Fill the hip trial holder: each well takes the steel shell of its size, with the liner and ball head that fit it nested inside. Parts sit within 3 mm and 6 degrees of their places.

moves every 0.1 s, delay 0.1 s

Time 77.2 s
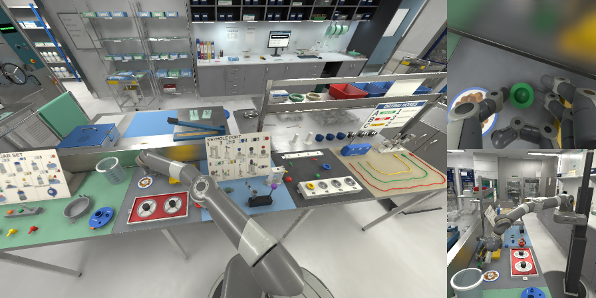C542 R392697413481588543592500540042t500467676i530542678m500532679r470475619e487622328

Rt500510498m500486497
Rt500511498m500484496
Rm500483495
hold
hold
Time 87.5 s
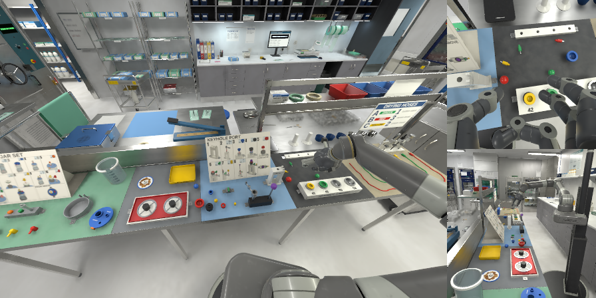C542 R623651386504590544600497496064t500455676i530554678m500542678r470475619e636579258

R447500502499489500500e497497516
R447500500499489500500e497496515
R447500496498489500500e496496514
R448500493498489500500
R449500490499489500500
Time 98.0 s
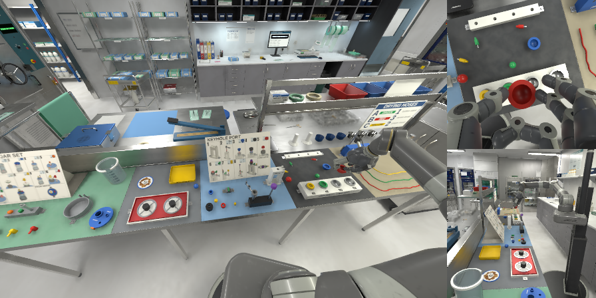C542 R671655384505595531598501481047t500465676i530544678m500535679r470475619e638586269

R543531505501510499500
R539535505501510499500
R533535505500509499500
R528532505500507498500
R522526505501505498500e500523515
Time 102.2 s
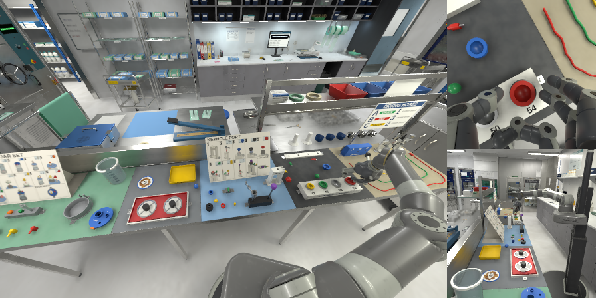C542 R701683390513595530591500459064t500455676i530554678m500543678r470475619e638608287

R483483534503507498500e492495519
R480492540503509498500e488499524
R479499542503509498500
R480504541503509497500
R482508536503509497500
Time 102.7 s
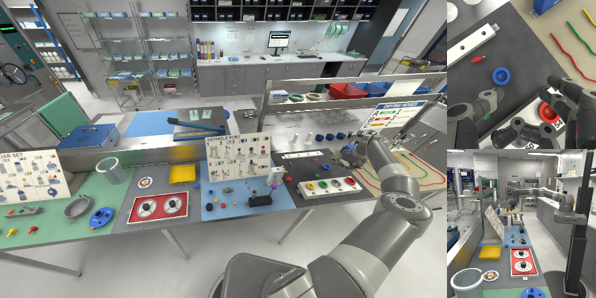C543 R692677409521593532584500445064t500455676i530554678m500543678r470475619e632606299

R485511530503507498500
R489512523502504499500
R492512516502503499500
R496507508
hold
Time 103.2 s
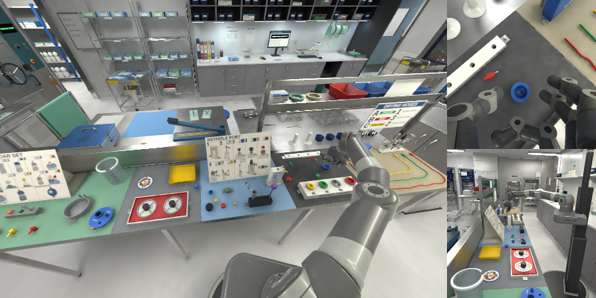C543 R685683423526591533577500437064t500455676i530554678m500543678r470475619e624610311

hold
hold
R500511501
R500521500
R499526500
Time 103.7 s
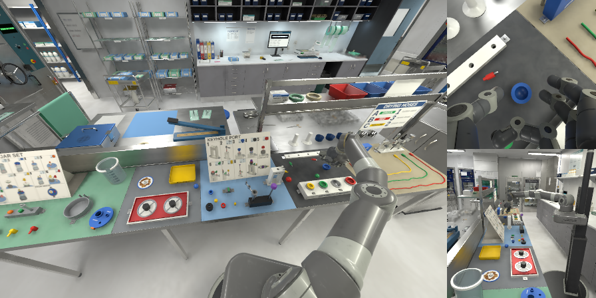C542 R686686423527591533578500437064t500455676i530554678m500543678r470475619e624611312

R500523500e501517501
R500519500e499514502
R500514500e500508501
R500507500
R500502499
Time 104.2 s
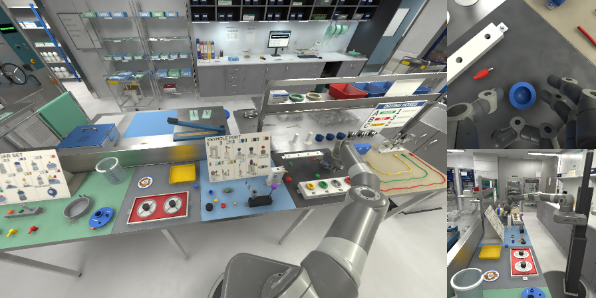C543 R685697423526591533578500437064t500455676i530554678m500543678r470475619e624618313

hold
hold
Rt500512500i500488500m500490499
Rm500488499
Rm500490500
Rm500495500
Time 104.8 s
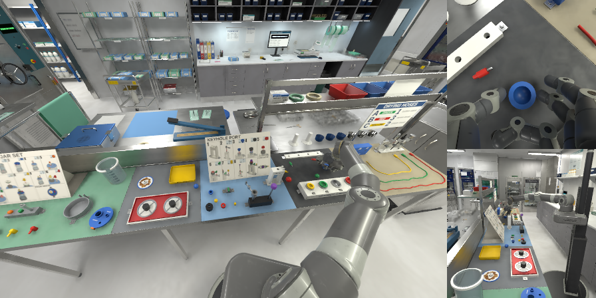C542 R685697423527591533578500437050t500462676i530546678m500536678r470475619e624618312

Rt500505500m500494500
Rt500507500m500491500
Rt500509499m500489499
Rt500510498m500486498
Rt500510497m500484496
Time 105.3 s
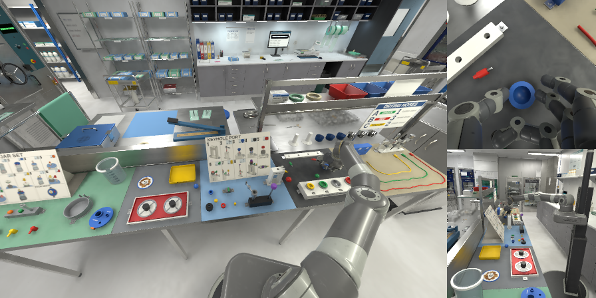C542 R685696423527591533578500437044t500466677i530542678m500533679r470475619e624618313

Rt500511497
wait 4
R500501500
hold
hold
R500490499
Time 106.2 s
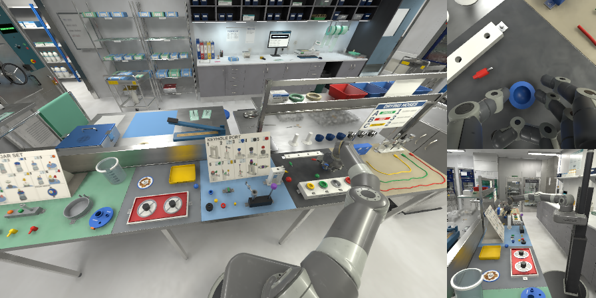C542 R685697423527590533578500437043t500467676i530542678m500533679r470475619e624618313

R500477496
R499465489500501500500
R496462481500502500500
R494468471500503500500e520469464
R493479461499503501500e520472455
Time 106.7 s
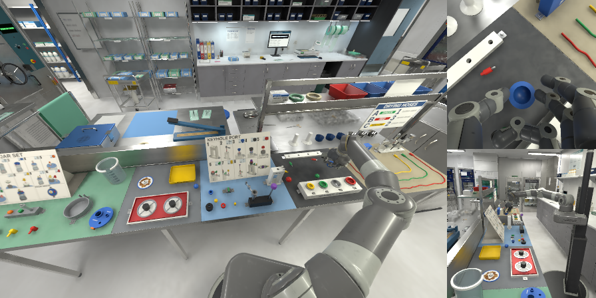C543 R684682417528590533576500435043t500467676i530542678m500533679r470475619e628608305

R492489455500503501500e519475452
R491496452500503501500e516479451
R491501455499503501500e511483457
R492504461499503501500e508489464
R493507470
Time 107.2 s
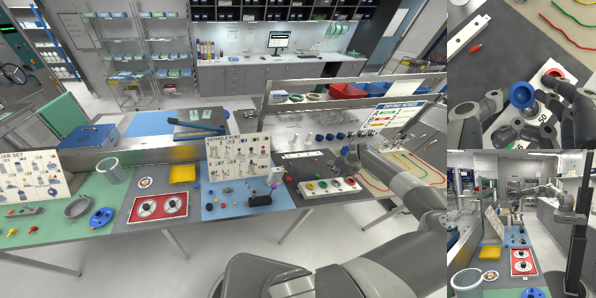C542 R680678393530590531572500431043t500467676i530542678m500533679r470475619e638594280

R495508478
R498505487
R499502495500501501500
hold
R500500501
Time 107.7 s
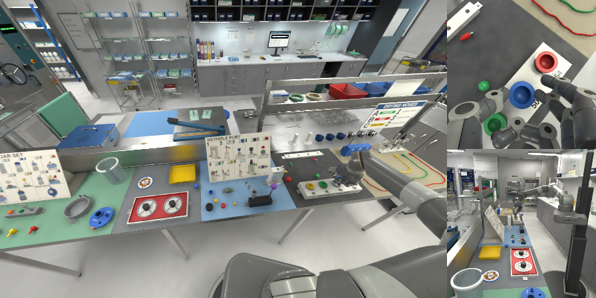C542 R678681385530590531571500429043t500467676i530542678m500533679r470475619e639592270

hold
R500506500
R500514499
R500516499
R500514499
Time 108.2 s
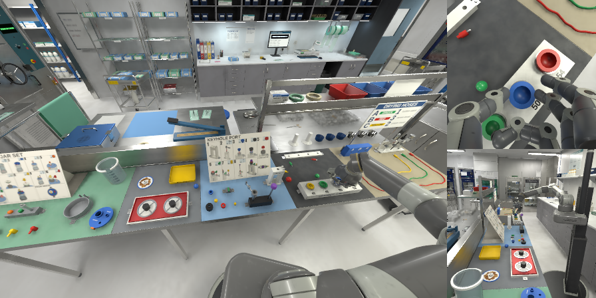C542 R678685384530591530571500429043t500467676i530542678m500533679r470475619e640594270

R500510500
R500508500
hold
hold
hold
